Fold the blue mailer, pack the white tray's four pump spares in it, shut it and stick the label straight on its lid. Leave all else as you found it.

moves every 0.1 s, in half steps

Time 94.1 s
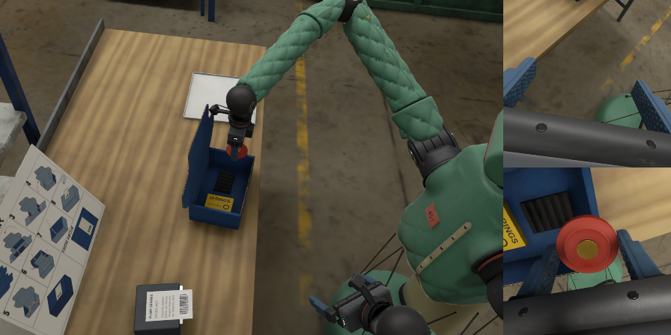C550 R511763486500600501518499598066e592676578 L568726358468568566588494548110e669721233

R465498383
R465498389
R466496399
R471496413
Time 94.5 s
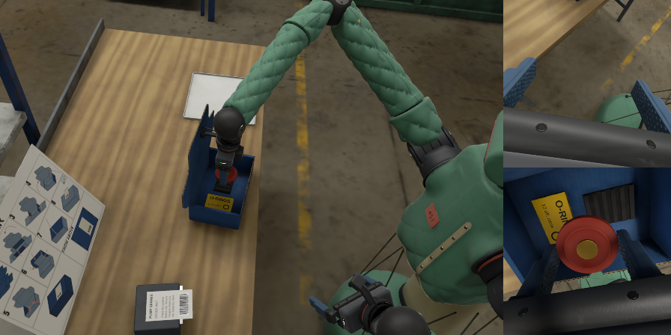C550 R503764463500600501518499598066e577668557 L568726358468568566588494548110e669721233

R481496439
R489498464
R495496486
hold
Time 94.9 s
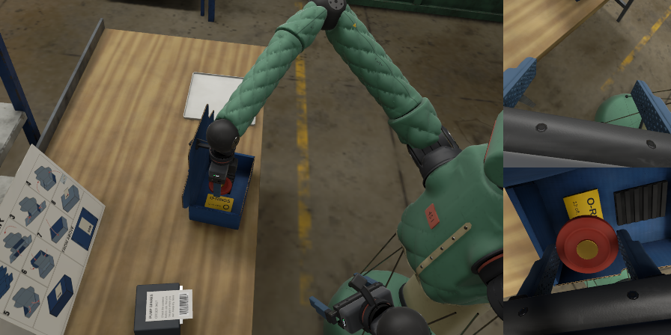C550 R500764453500600501518499598066e573666549 L568726358468567566588494548110e669721233

R501498501
hold
hold
hold
